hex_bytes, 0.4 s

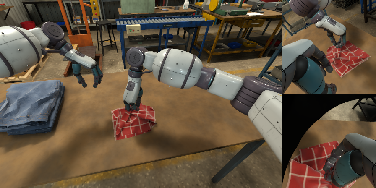R -21 505 481, 14 96 23, -51 28 -82, 0, tips 20 50 153, 31 67 155, 6 66 154. L -254 406 540, 2 99 -16, -100 1 -8, 31, tips 21 -33 153, 30 -83 155, 6 -84 155. Base. Head -12 41. Camera 598, 0 66 75, 100 0 0

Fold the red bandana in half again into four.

8D867F8946A5721684A627FE73F7FE8018A67FA8048B67FD800800800800800800BE9800800800800800800800800800800800800800800
